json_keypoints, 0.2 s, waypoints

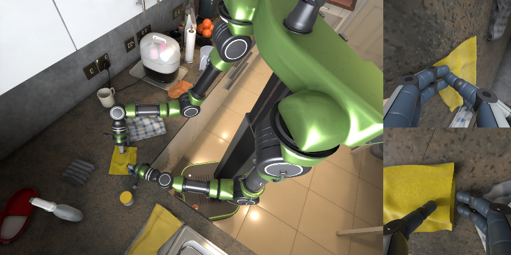R 565 -131 930, 0 2 -100, -14 -99 -2, 31, tips 0 -25 145, 12 23 147, -12 23 147. L 535 7 934, 58 -40 -71, 58 -41 71, 0, tips 0 4 144, 12 -5 146, -12 -4 146. Base. Camera 370 386 1903, -16 -52 -84, -98 17 9
{"right": {"points": [564.8, -133.7, 1049.9, 568.4, -105.8, 930.5, 561.5, -156.0, 929.4], "thumb": [0.0, -24.7, 145.5], "index": [11.5, 23.1, 146.7], "middle": [-11.5, 23.2, 146.6]}, "left": {"points": [465.2, 55.1, 1018.6, 540.9, 2.9, 940.8, 529.3, 11.1, 926.7], "thumb": [0.0, 4.0, 144.0], "index": [11.5, -5.0, 145.9], "middle": [-11.5, -3.8, 146.2]}, "base": [0.0, 0.0, 0.000]}

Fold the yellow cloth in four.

{"right": {"points": [565.0, -133.6, 1049.9, 568.6, -105.6, 930.5, 561.7, -156.1, 929.3], "thumb": [0.0, -24.2, 145.4], "index": [11.5, 23.3, 146.7], "middle": [-11.5, 23.3, 146.6]}, "left": {"points": [466.2, 55.1, 1017.0, 541.8, 2.9, 939.1, 530.3, 11.1, 925.0], "thumb": [0.0, 3.3, 144.3], "index": [11.5, -4.5, 145.9], "middle": [-11.5, -2.9, 145.8]}, "base": [0.1, 0.0, 0.000]}
